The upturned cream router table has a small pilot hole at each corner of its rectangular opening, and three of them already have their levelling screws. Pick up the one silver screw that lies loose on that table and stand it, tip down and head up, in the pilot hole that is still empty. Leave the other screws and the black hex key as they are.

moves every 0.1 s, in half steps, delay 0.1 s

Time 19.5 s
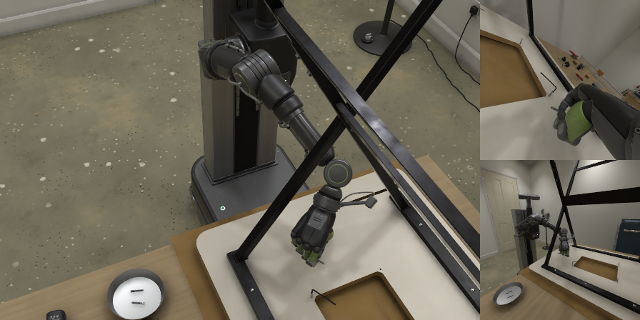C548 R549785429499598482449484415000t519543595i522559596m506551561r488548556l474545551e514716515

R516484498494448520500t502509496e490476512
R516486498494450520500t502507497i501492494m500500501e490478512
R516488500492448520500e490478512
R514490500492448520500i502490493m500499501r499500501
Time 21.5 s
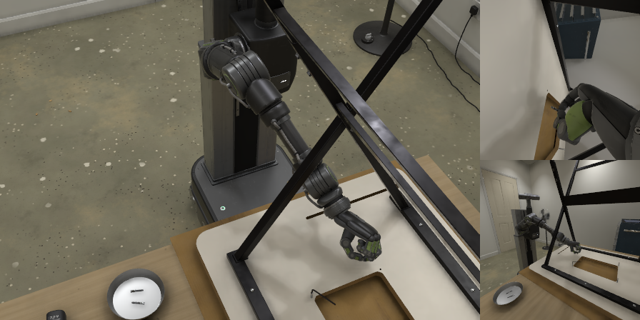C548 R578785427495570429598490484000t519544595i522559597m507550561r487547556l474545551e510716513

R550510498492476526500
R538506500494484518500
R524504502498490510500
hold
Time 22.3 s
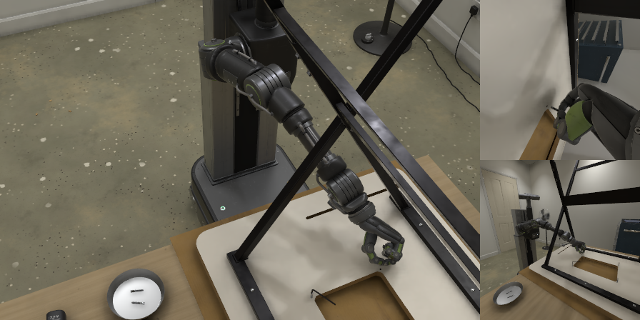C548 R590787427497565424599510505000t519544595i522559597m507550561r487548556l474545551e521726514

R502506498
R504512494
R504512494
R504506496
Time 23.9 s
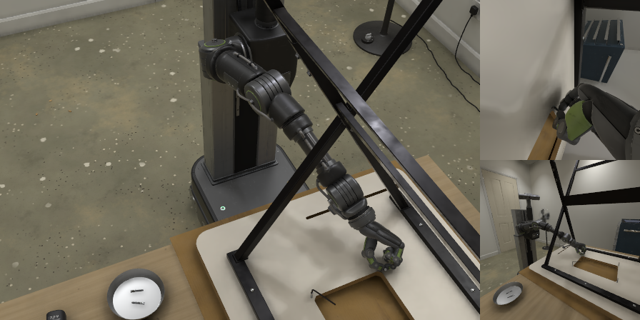C548 R591791426498564423599509505000t519543597i522559596m507551561r488548555l474545550e521729513

R500498508484500488500
R500498508484500486500t501506497i501493495
R500498508484500488500t502507496i502492494
R500498506488500490500t502508495i502491494
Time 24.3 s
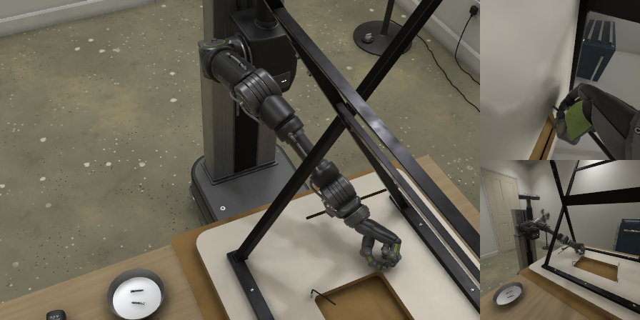C548 R590790427502556417600501504000t520543596i522559596m507551561r488548555l474545550e515727510

R500498504492500494500t502509494i502490493
Rt501508496i501491494
Rt501509496i501490493
Rt501505498i500493494
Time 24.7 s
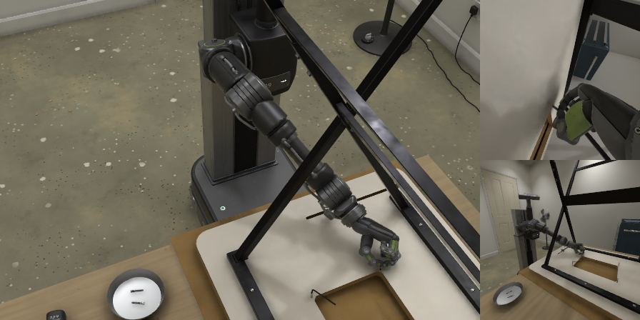C548 R590790427505550414600496504000t520543595i524559596m507551561r488548555l474545550e511729508

Rt501503499i498493495
hold
Ri499493495
R500496500
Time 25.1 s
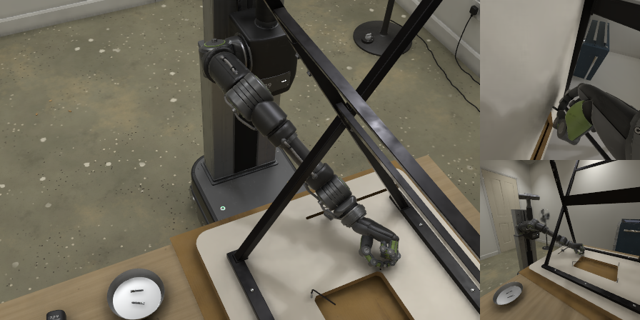C548 R590790427505551414600497504000t519543596i523559597m507551561r488548555l474545550e511729508

R500494500
R498492500
R496494500
R494496500e488502496
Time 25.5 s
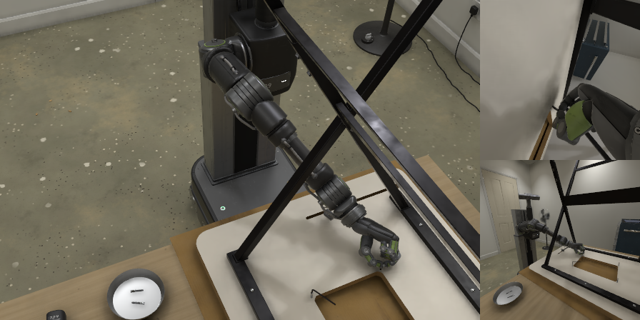C548 R590789427505551414600497504000t520543596i522559596m507551561r488548555l474545550e510728508

R496498500
hold
R498498500
hold
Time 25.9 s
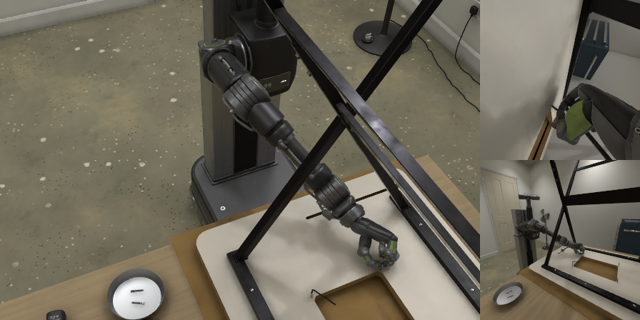C548 R589789427505551414600497504000t520543596i522559596m507551561r488548555l474545550e509729508

R500498502
hold
R502498502500500504500
R504498502498500508500
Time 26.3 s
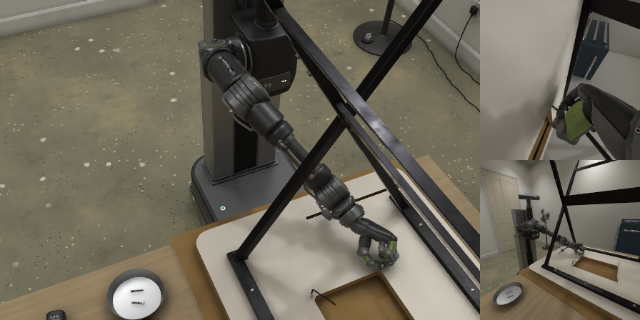C548 R589789427505551414600497504000t520543596i522559596m507551561r488548555l474545550e509729508

R504498502498500512500
R506500502496500514500
R504498500496500516500
R504498502498498516500
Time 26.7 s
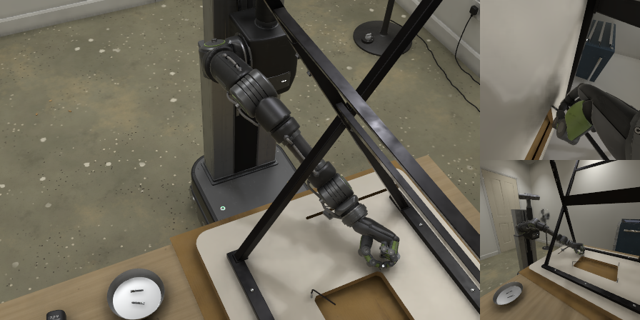C548 R590789426502550413600504504000t520543596i522559596m507551561r488548555l474545550e514727510

R504496502498500512500
R502498502498500506500
hold
hold
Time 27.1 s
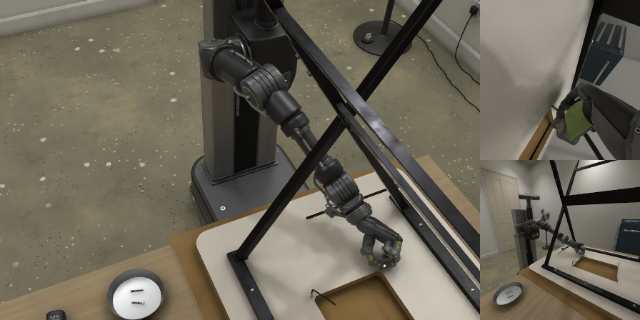C548 R591789427498548412599512504000t520543596i522559596m507551561r488548555l474545550e519726513

R500498502
hold
R500498502
R498500502
hold
R498502502
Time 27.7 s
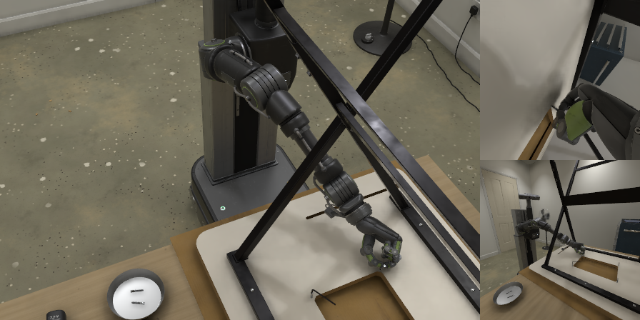C548 R590789426498548412599512504000t520543596i522559596m507551561r488548555l474545550e519726513

R498500504
hold
R498498504
R498500504
